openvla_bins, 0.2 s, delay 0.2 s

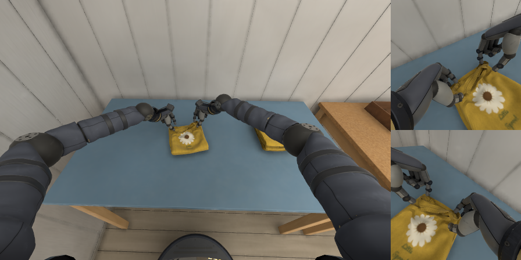R 5 -41 789, -32 74 59, -36 -67 65, 17, tips 15 24 125, 15 69 125, 7 43 74, -10 40 66, -22 39 60. L -113 -23 772, 36 65 67, -6 73 -68, 17, tips 15 -24 124, 15 -69 126, 6 -43 74, -10 -40 66, -22 -39 60. Base. Head 0 48. Camera 627, 0 -67 -74

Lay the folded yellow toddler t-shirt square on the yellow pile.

128 128 127 129 128 128 46 128 128 128 128 128 128 128 128 128 128 128 128 128 128 128 128 128 126 128 128 128 46 128 128 128 128 128 128 128 128 128 128 128 128 128 128 128 128 128 128 128 128
